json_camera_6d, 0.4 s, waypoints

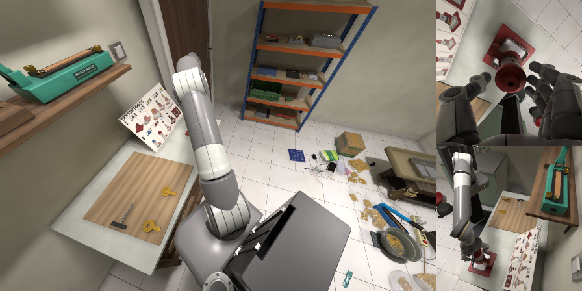R -138 -253 971, 0 61 79, 97 -19 15, 76, tips 0 -51 176, 30 48 178, 0 49 178, -30 48 178. Base. Camera 1626, 0 -61 -79
{"arm": {"position": [-0.138, -0.253, 0.971], "rotation": [-0.246, -0.766, 0.594, 0.969, -0.195, 0.150], "gripper": 0.076, "thumb": [0.000, -0.051, 0.176], "index": [0.030, 0.048, 0.178], "middle": [0.000, 0.049, 0.178], "ring": [-0.030, 0.048, 0.178]}, "base": [0.000, 0.000, 0.000]}

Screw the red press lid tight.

{"arm": {"position": [-0.137, -0.251, 0.970], "rotation": [-0.897, -0.348, 0.274, 0.443, -0.707, 0.551], "gripper": 0.077, "thumb": [0.000, -0.052, 0.176], "index": [0.030, 0.048, 0.178], "middle": [0.000, 0.049, 0.178], "ring": [-0.030, 0.048, 0.178]}, "base": [0.000, 0.000, 0.000]}
